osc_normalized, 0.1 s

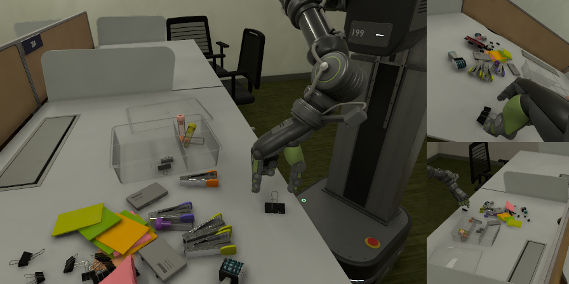R 579 107 50, 8 18 -98, 72 -69 -7, 32, tips 16 18 113, 17 82 113, 6 50 70, -12 46 63, -26 44 58. Camera 912 377 381, -52 -70 -49, -79 61 -3

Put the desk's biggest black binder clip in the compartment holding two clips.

[0.003, 0.002, -0.048, 0.000, 0.000, 0.000, 0.24, 0.000, 0.000, 0.000, 0.000, 0.000, 0.000, 0.000, 0.000, 0.000, 0.000, 0.000, 0.000, 0.000, 0.000, 0.000]
